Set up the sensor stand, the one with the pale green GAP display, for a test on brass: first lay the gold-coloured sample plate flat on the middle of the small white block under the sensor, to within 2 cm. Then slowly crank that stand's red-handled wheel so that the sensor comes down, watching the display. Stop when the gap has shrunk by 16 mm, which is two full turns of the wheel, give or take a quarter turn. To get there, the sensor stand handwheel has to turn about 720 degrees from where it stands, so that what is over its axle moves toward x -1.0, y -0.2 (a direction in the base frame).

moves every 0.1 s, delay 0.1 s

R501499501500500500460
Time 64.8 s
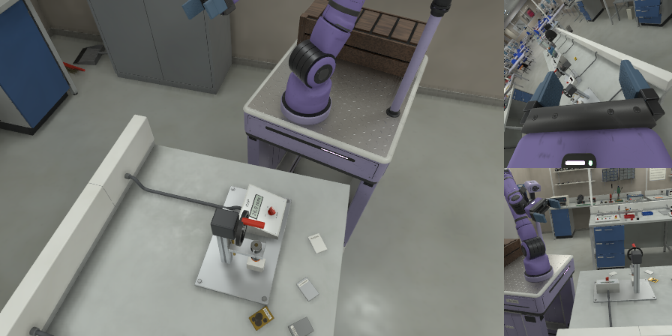C552 R466603459433516428437539567094e595563525

R501500493501500500460
R502501481502500500465
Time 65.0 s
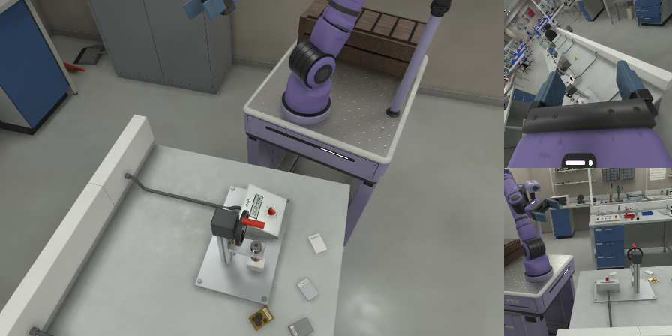C552 R466603459433517428437539567074e595563525

R503503468503501499500
R504504456504501499500
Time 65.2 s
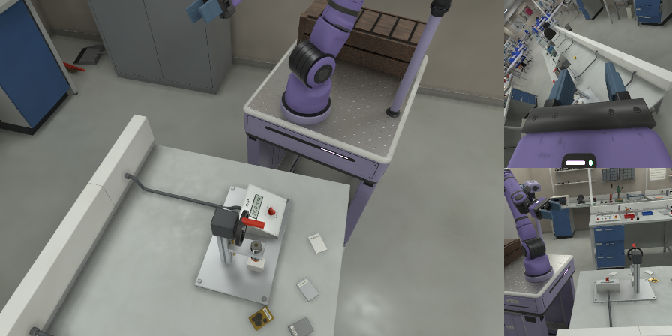C552 R467604451433519428438538569050e593562523

R505505450505501499500
R506506448505501499500
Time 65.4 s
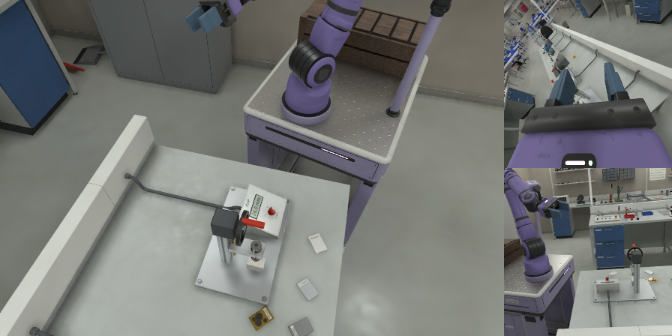C552 R468605442433521429438536570050e591561521

R507506450504500499500
R508508449504500499500
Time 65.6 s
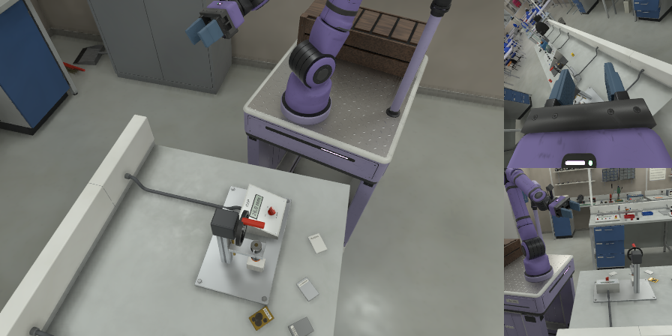C552 R469607431432525431439534572050e589559515

R509509450504500499500
R510510450504501499500
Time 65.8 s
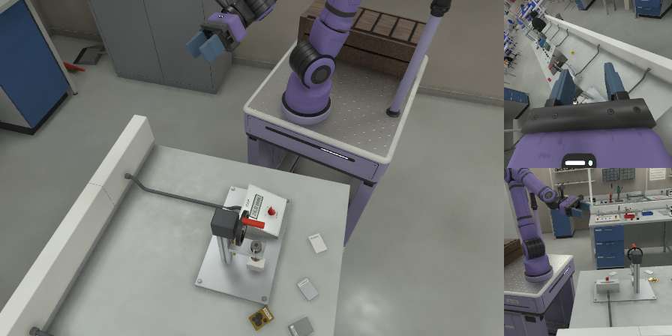C552 R470609419432528432440532573050e586557508

R510511453504501500500
R511511457503500500500
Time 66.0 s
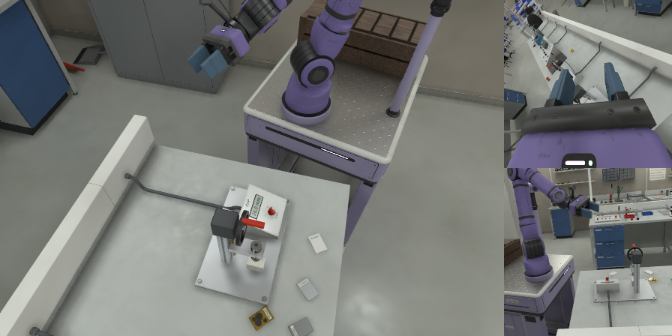C552 R473612406432531434441530575050e585556495

R512511458503500499500
R512512460503500499500
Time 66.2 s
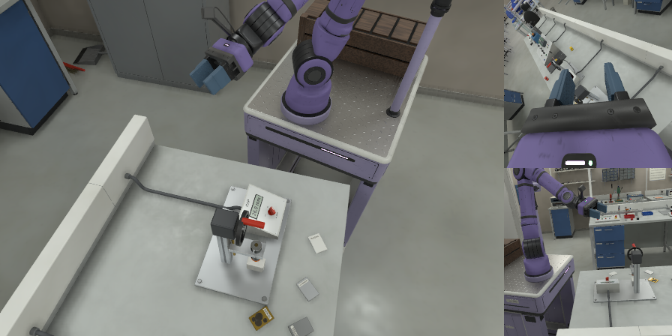C552 R475615397432533435441528576050e585557488

R513513460503500499500
R514515457503500499500
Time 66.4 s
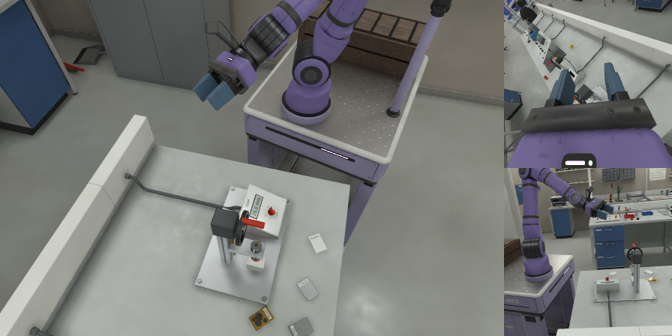C552 R478618388432535436442527576050e586558479

R516518455503500500500
R517520455504500499500
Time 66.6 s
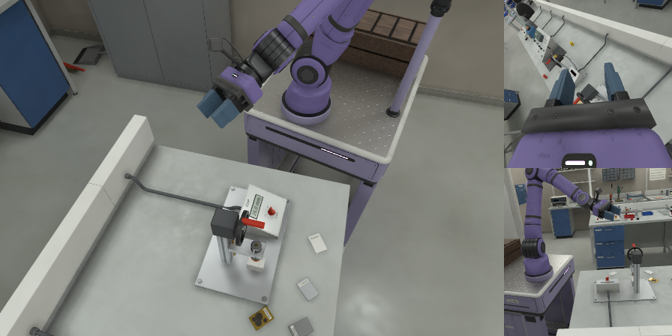C552 R480621380432536436442526577050e587559474

R518520456504500499500
R518522455504500499500
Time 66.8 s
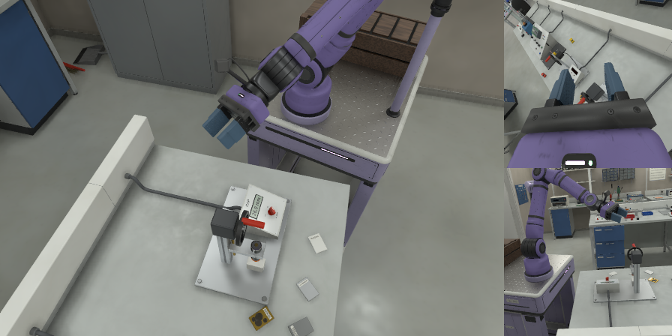C552 R483625370432539438442524578050e590563465

R519523457504500499500
R519524458503500499500
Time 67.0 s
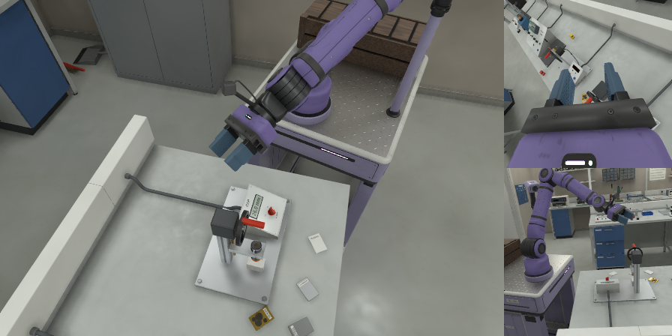C552 R488632357432542440443521579050e594570451

R519524460503500499500
R520525460504500499500
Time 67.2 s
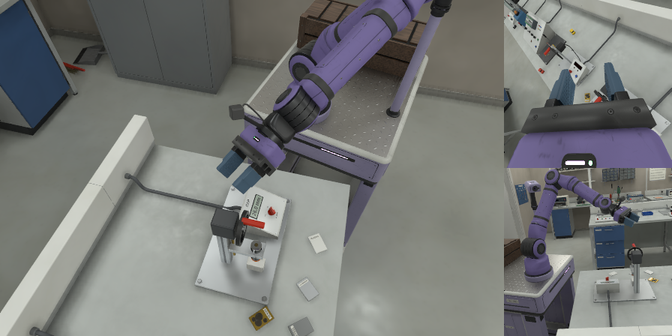C552 R491637350432543440443520580050e595572447

R521526461504500499500
R521528461504501499500
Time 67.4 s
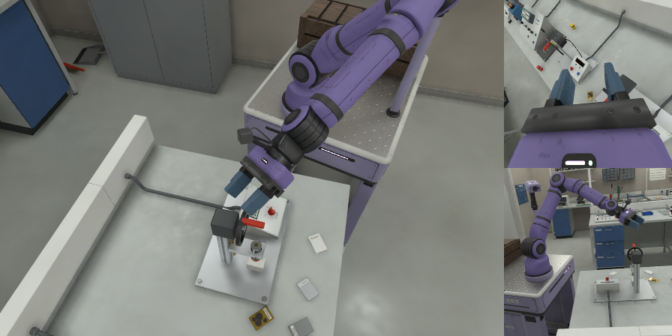C552 R497644339432546442443518581050e598581436

R521528462504501499500
R522529463504500499500
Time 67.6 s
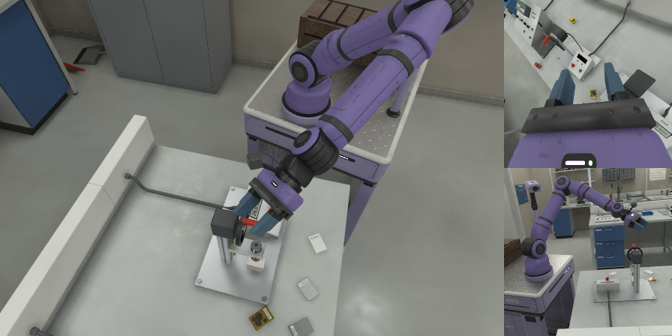C552 R501651330432548445444515582050e600587429

R521529465504500499500
R522530466505500499500e507531474
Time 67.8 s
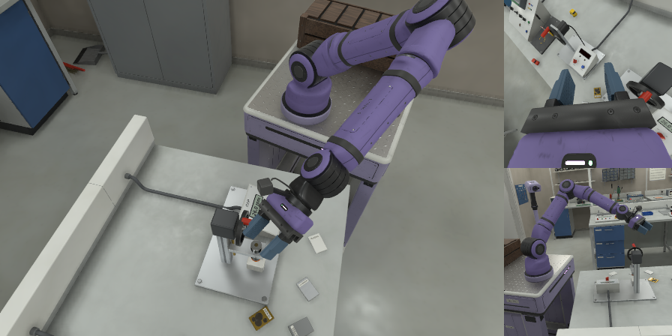C552 R506657322432550446445513582050e601593423

R523532465505500499500
R522532468505501498500
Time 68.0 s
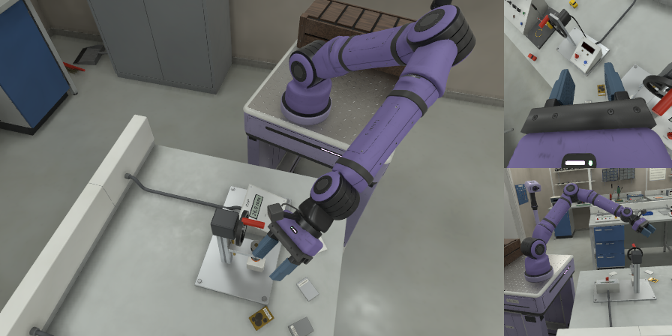C552 R511665314433553449445510583050e603600418

R522534468505501498500
R520537471505500499500
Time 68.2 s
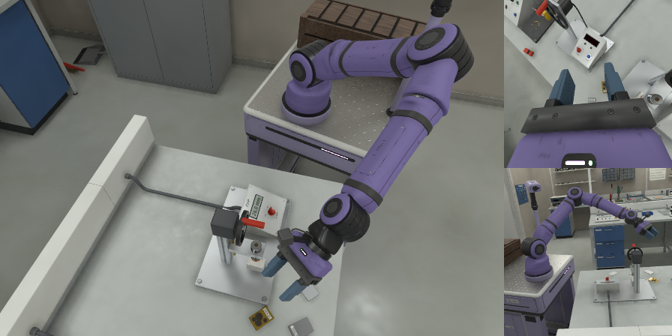C552 R515671309433556451446508584050e603604415

R517541476505500499500
R510545484505501499500
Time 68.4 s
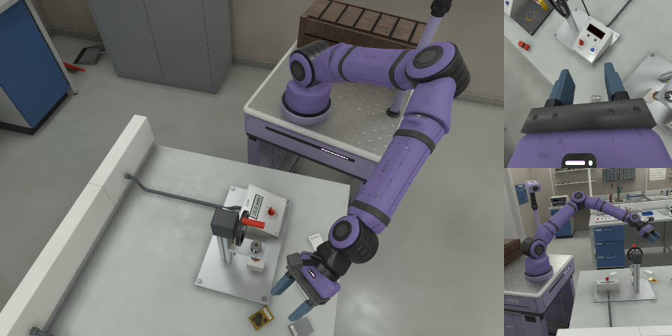C552 R519680302433558454446505584050e603611410

R503548493504501499500
R496550503503500499500
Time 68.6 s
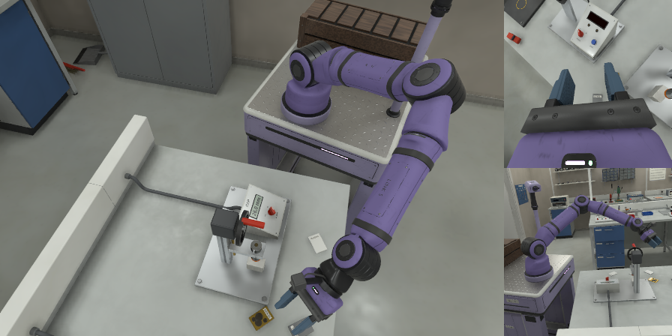C552 R521690299433560457447502585050e603618405

R489548512502500499500
R484546519502500499500
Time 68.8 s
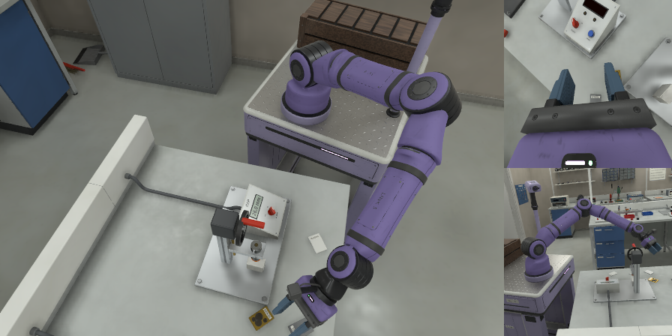C552 R519704301434562458447501585050e602627401

R480542523
R481535524
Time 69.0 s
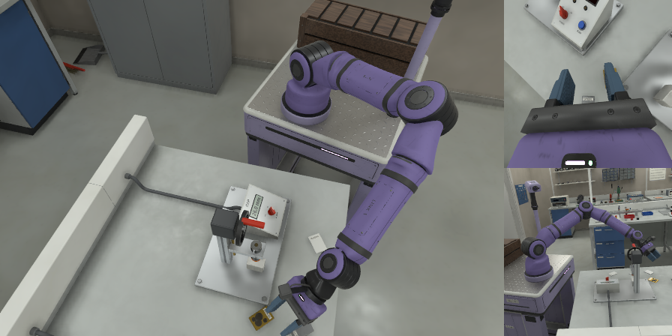C552 R514714306434563459447500585050e602631399

R484528522
R488519516
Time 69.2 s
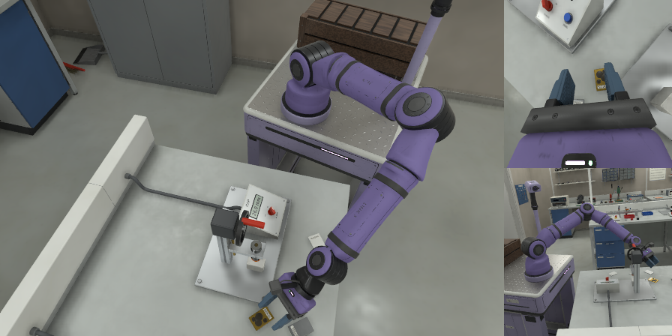C552 R511721311434563459447500585050e601634398

R492510511
R497504506
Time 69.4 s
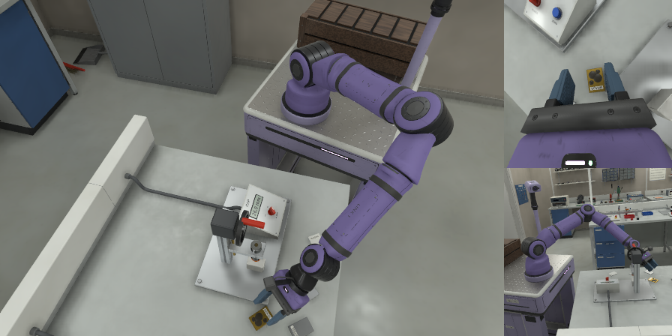C552 R509724313434563459447500585050e601635397

hold
R500499501
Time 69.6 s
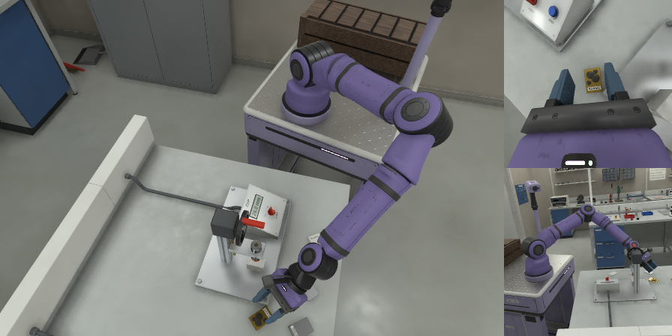C552 R508724313434563459447500585050e601635397

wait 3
R500498501
R500497502
hold
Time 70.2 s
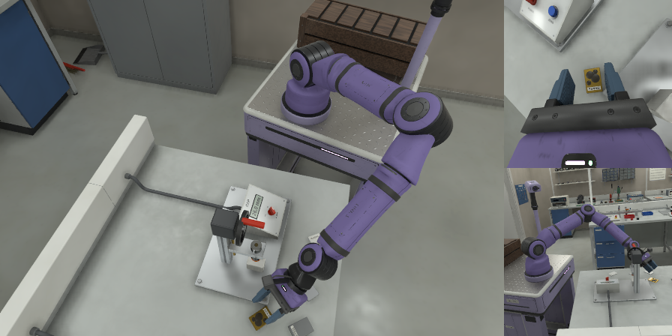C552 R508724313434563459447500585050e601635397

hold
hold
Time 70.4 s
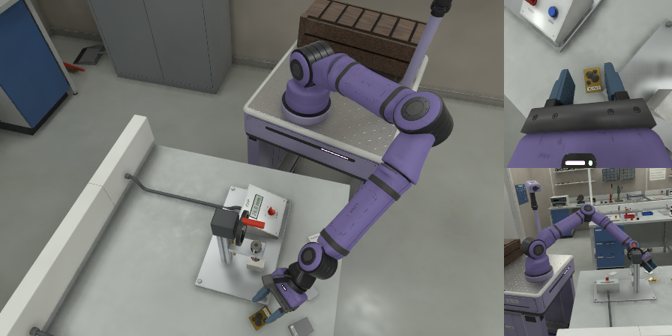C552 R508724314434563459447500585050e601635397

R497511498
R493523496499500501500
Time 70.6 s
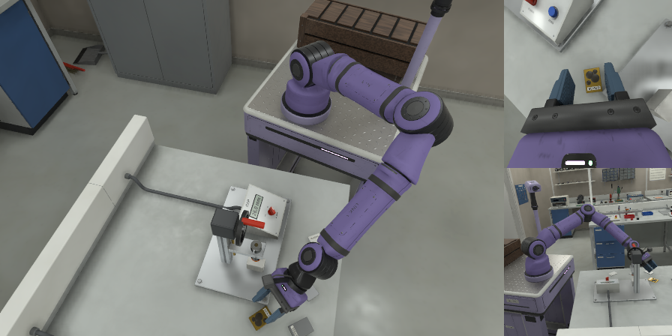C552 R508725313434563459447500585050e601636396

R492529496499499502500
R494526496
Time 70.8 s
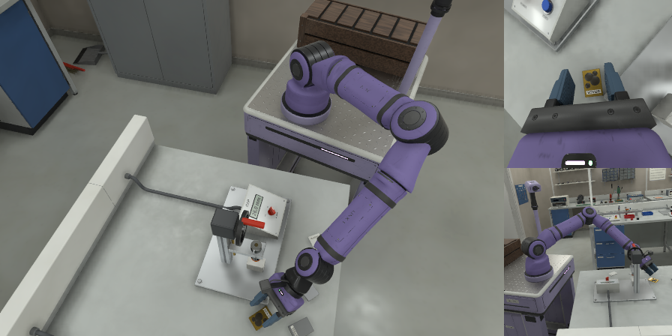C552 R506732312433561458447500585050e600643394

R496520499
R499514500
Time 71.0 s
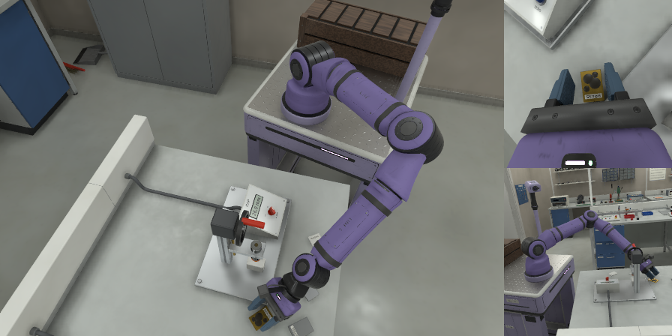C552 R505737311433561458447500585050e600648393

R500509500
R500506501
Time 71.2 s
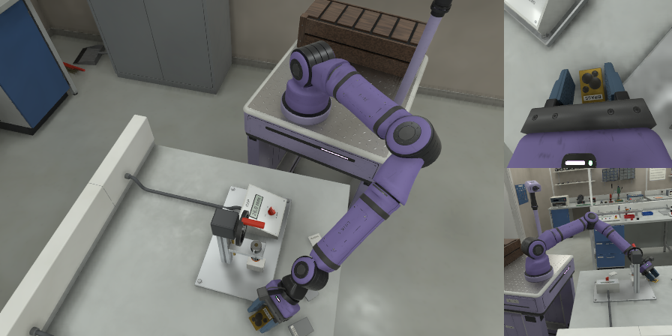C552 R505740311433561458447500585050e600650392

hold
R500500501
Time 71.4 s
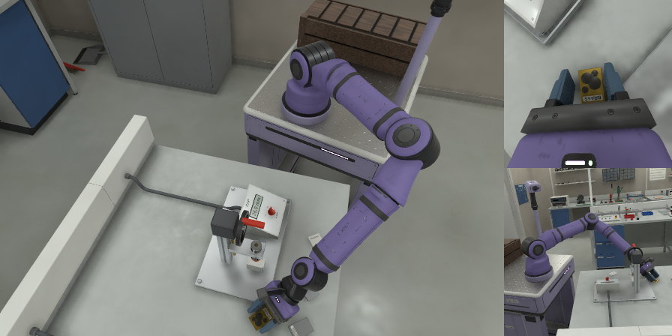C552 R505740311433561458447500585050e600651392

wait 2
R500499501500500501460
R500499501500500501460
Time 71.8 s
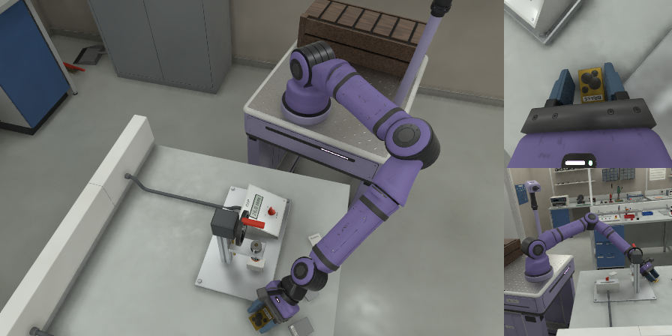C552 R505740311433561458447500585050e600651393

R500499502500500500460
R499498502500500500490
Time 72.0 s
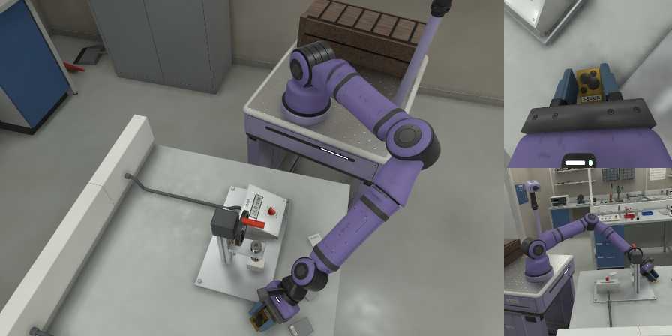C552 R505740311433560458447500585039e600651393

R499498501501500500490
R500498501500500500490
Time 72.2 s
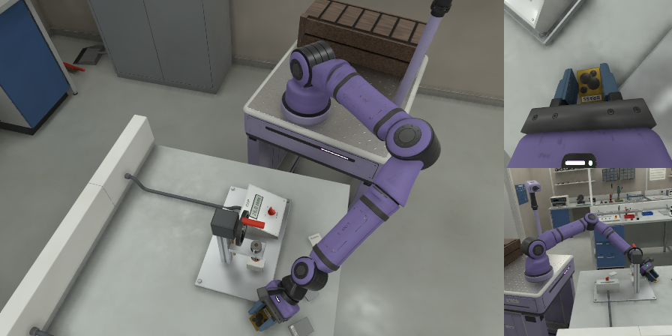C552 R505740311433561458447500585039e600651393

hold
R501499501500500500500
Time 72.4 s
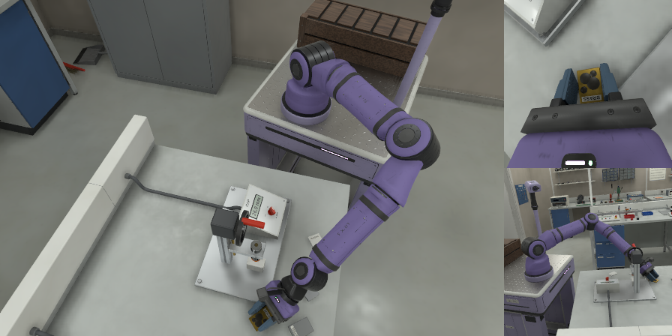C552 R505740311433561458447500585039e600651393

hold
hold
R503487499
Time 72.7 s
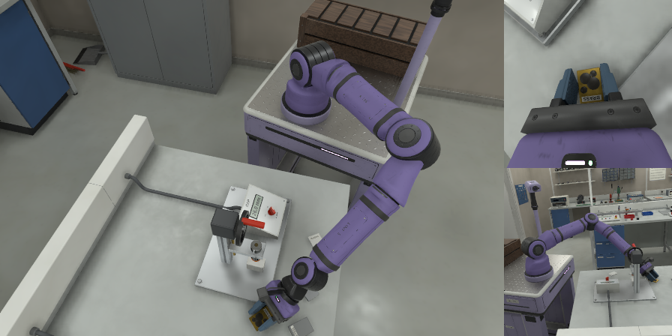C552 R505740311433561458447500585039e600651393

R506474499
R509465503500504500500
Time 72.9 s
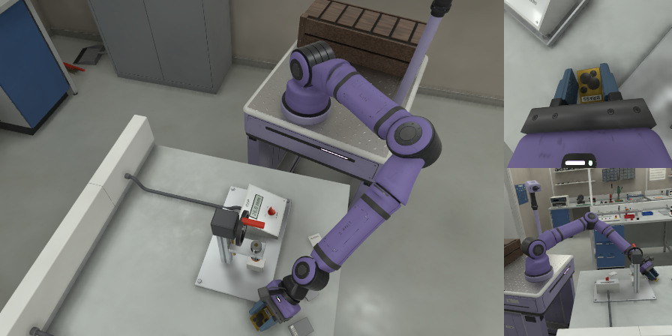C552 R506737311433561458447500585039e600650393

R512464509500508500500e517483513
R514474516500513500500
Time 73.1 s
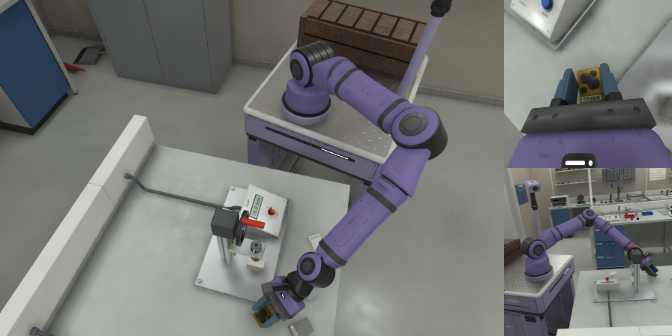C552 R509728312430561462452500587039e604643396

R516485522500517500500
R515493525499518500500
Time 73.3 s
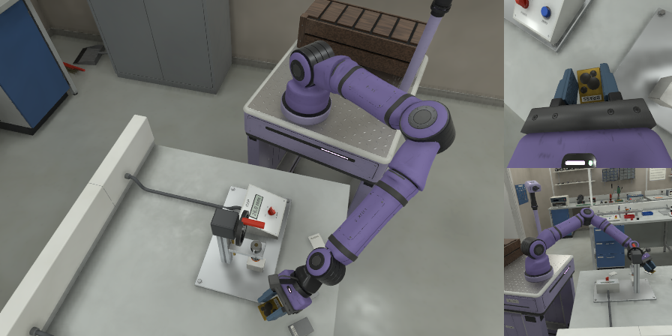C552 R511725316427561468460500592039e607642398

R514495525499518500500
R513496526500518500500
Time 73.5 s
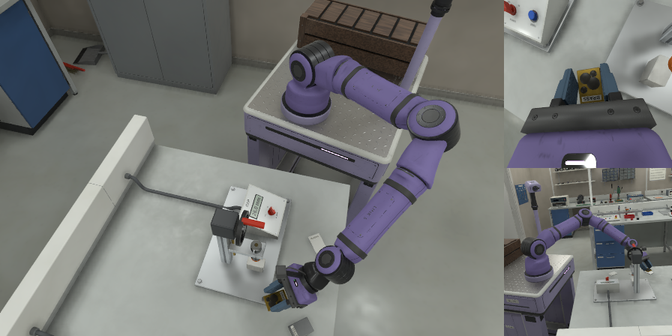C552 R515724321424561478473501596039e613644401

R513496526500518501500
R515497526500518500500e512505507
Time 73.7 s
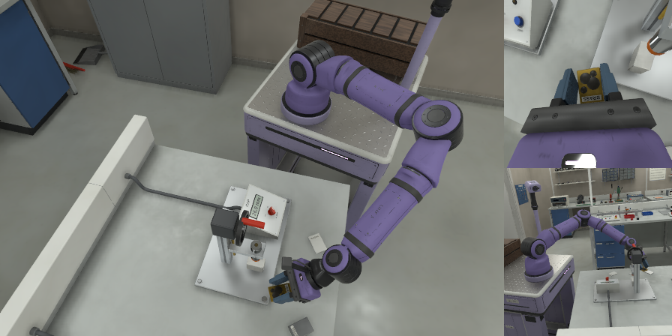C552 R518723327422561489486500599039e617646403

R514497525500518500500e506498505
R513496526500519500500e504497504
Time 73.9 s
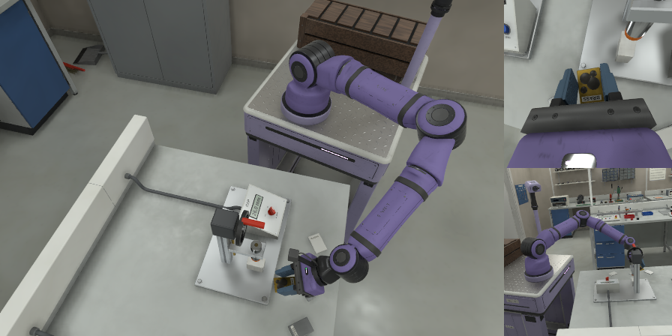C552 R522722333421561502503500600039e620647405

R511496526500518500500e501494503
R500498526500514500500e495489499
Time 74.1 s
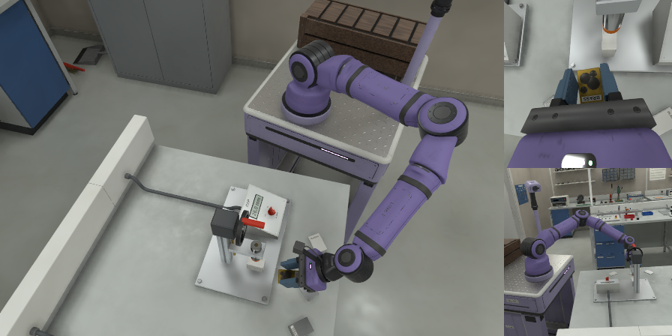C552 R524722338421561511514500599039e621647406

R488500524500510500500e491491496
R485500517500506500500e493496495
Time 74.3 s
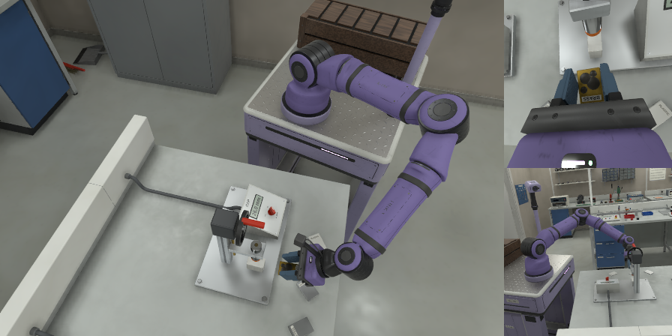C552 R522722344423561519524500597039e620643406

R489499508
R494499503
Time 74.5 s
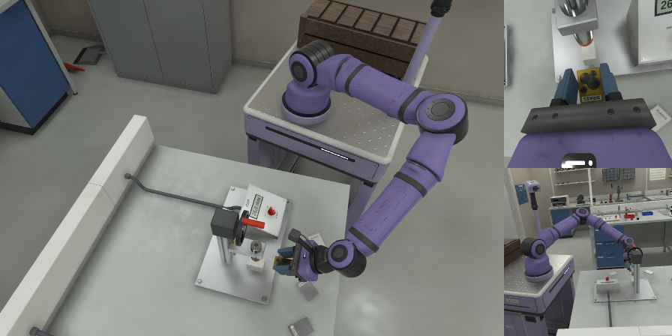C552 R520722346423561521526500596039e619643405

R498499502
hold
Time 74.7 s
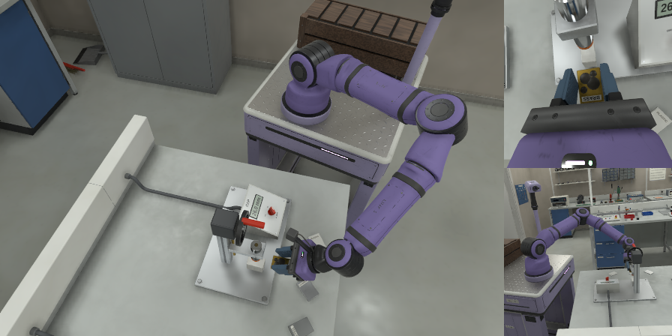C552 R519722346423561521526500596039e618643405

hold
R491502504
R481506506500501500500
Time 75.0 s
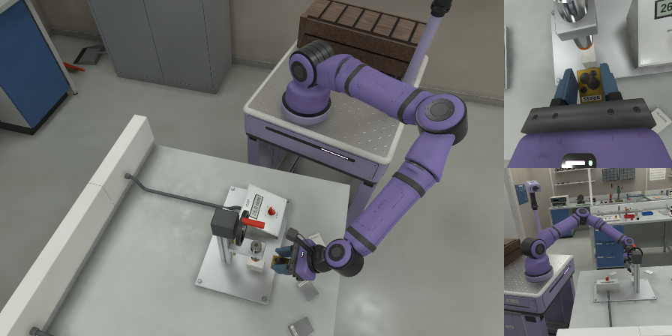C552 R519722346423561521526500597039e618643404

R477507508
R479505507
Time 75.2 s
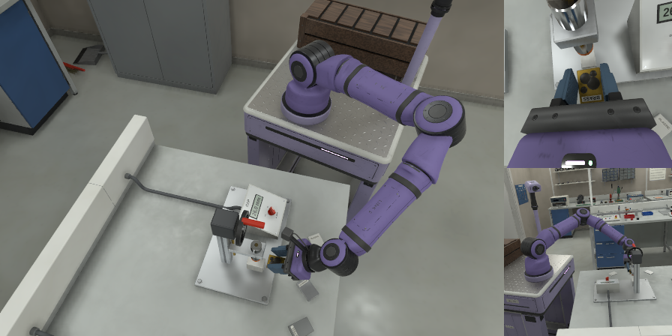C552 R515724347423561521527500596039e616644403

R479503507
R480502507
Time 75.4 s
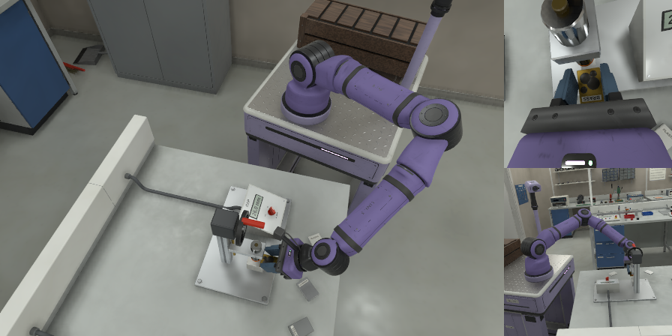C552 R509725349423561521527500596039e613645401

R485502506
R491503504
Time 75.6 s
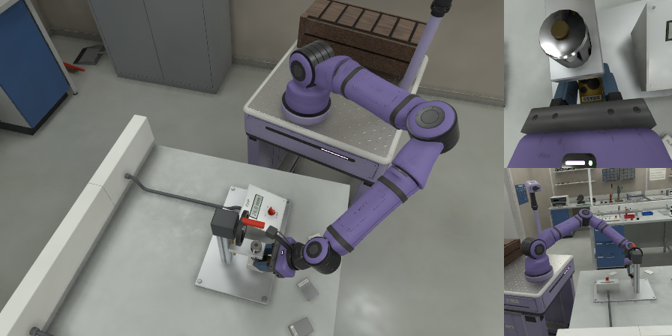C552 R505726350424561522527500596039e611645400

R494504503
R497503502
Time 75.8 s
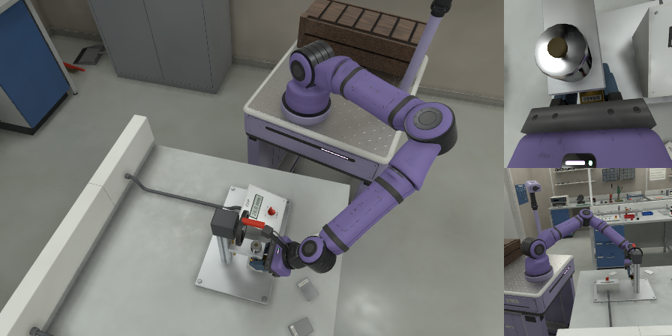C552 R503727351423561522527500596039e610646399

R500501501
hold
